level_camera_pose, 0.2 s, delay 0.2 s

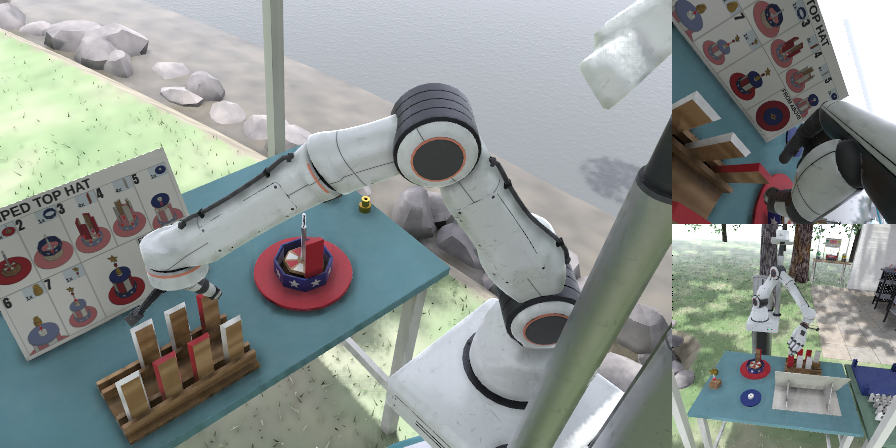R -213 880 782, 35 89 28, -62 0 78, 24, tips 21 35 176, 22 98 178, 9 62 106, -14 57 94, -30 55 85. Base. Camera 1857, 3 68 74, 100 -4 0
R447720446535589528438500578024t500500500i500500500m500500500r500500500l500500500 B500500500

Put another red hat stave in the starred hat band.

R446726445535589528438500578011t500511499i500488498m500500498r500500498l500500498
